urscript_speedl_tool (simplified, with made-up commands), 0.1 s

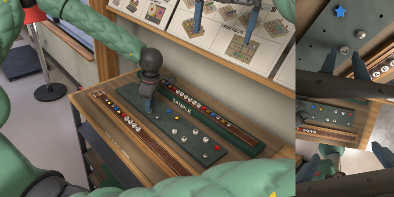R 179 223 572, 0 100 0, 88 0 -47, 110. L 15 623 791, 0 100 0, -34 0 -94, 33. Camera 683, 1 59 80, 100 -1 0

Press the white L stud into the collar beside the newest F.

right: speedl(in_tool([0.000, 0.000, 0.000, 0.00, 0.00, 0.00]), a=5)
right: rq_move(0)
left: speedl(in_tool([-0.001, -0.003, 0.044, 0.00, 0.00, 0.00]), a=5)
left: rq_move(180)
